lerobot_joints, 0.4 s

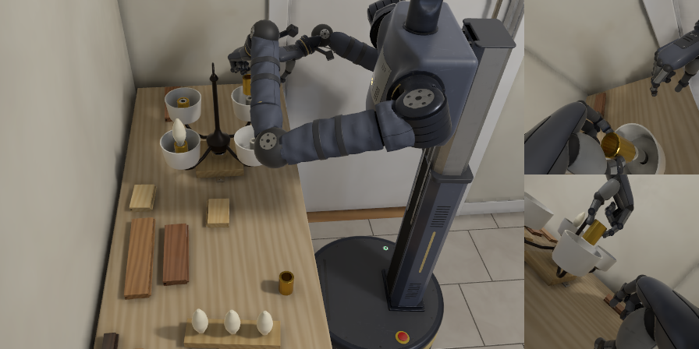R joints -29 24 35 131 79 -55 -40, 393 -325 962, 47 24 -85, 76 38 53, 32, tips 15 14 124, 15 79 126, 6 44 74, -10 40 66, -21 39 60. L joints 69 -1 -64 97 51 -85 29, 456 -169 1066, 0 0 -100, -57 82 0, 17, tips 14 -25 124, 14 -69 125, 6 -45 63, -10 -43 56, -22 -42 51. Torso joints 737. Base. Camera 389 1093 1894, 2 -72 -69, -100 -3 0
{"right_j1.pos": -29.0, "right_j2.pos": 23.7, "right_j3.pos": 35.3, "right_j4.pos": 130.9, "right_j5.pos": 78.5, "right_j6.pos": -55.1, "right_j7.pos": -40.2, "right_grip.pos": 33, "right_thumb_x.pos": 15.2, "right_thumb_y.pos": 14.4, "right_thumb_z.pos": 124.1, "right_index_x.pos": 15.3, "right_index_y.pos": 79.4, "right_index_z.pos": 125.5, "right_middle_x.pos": 6.3, "right_middle_y.pos": 43.6, "right_middle_z.pos": 74.4, "right_ring_x.pos": -9.9, "right_ring_y.pos": 40.4, "right_ring_z.pos": 66.0, "right_little_x.pos": -21.5, "right_little_y.pos": 39.3, "right_little_z.pos": 59.7, "left_j1.pos": 68.8, "left_j2.pos": -0.6, "left_j3.pos": -63.9, "left_j4.pos": 97.2, "left_j5.pos": 51.0, "left_j6.pos": -85.1, "left_j7.pos": 28.6, "left_grip.pos": 18, "left_thumb_x.pos": 14.3, "left_thumb_y.pos": -24.9, "left_thumb_z.pos": 123.9, "left_index_x.pos": 14.5, "left_index_y.pos": -68.8, "left_index_z.pos": 125.1, "left_middle_x.pos": 6.4, "left_middle_y.pos": -45.4, "left_middle_z.pos": 62.8, "left_ring_x.pos": -9.8, "left_ring_y.pos": -43.5, "left_ring_z.pos": 55.6, "left_little_x.pos": -22.0, "left_little_y.pos": -42.0, "left_little_z.pos": 50.9, "t1.pos": 737.4, "forward.pos": 0.0, "left.pos": 0.0, "turn_left.pos": 0.0}

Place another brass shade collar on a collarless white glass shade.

{"right_j1.pos": -29.0, "right_j2.pos": 23.7, "right_j3.pos": 35.3, "right_j4.pos": 130.9, "right_j5.pos": 78.5, "right_j6.pos": -55.1, "right_j7.pos": -40.2, "right_grip.pos": 33, "right_thumb_x.pos": 15.4, "right_thumb_y.pos": 14.3, "right_thumb_z.pos": 124.1, "right_index_x.pos": 15.3, "right_index_y.pos": 79.4, "right_index_z.pos": 125.5, "right_middle_x.pos": 6.1, "right_middle_y.pos": 43.5, "right_middle_z.pos": 74.6, "right_ring_x.pos": -10.0, "right_ring_y.pos": 40.2, "right_ring_z.pos": 65.5, "right_little_x.pos": -21.1, "right_little_y.pos": 39.6, "right_little_z.pos": 59.6, "left_j1.pos": 67.8, "left_j2.pos": -0.4, "left_j3.pos": -64.6, "left_j4.pos": 97.4, "left_j5.pos": 50.2, "left_j6.pos": -84.3, "left_j7.pos": 28.6, "left_grip.pos": 2, "left_thumb_x.pos": 15.1, "left_thumb_y.pos": -41.9, "left_thumb_z.pos": 119.1, "left_index_x.pos": 17.1, "left_index_y.pos": -51.2, "left_index_z.pos": 120.3, "left_middle_x.pos": 6.4, "left_middle_y.pos": -45.5, "left_middle_z.pos": 62.8, "left_ring_x.pos": -9.9, "left_ring_y.pos": -43.7, "left_ring_z.pos": 55.4, "left_little_x.pos": -21.6, "left_little_y.pos": -42.0, "left_little_z.pos": 51.0, "t1.pos": 737.4, "forward.pos": 0.2, "left.pos": 0.0, "turn_left.pos": 0.0}
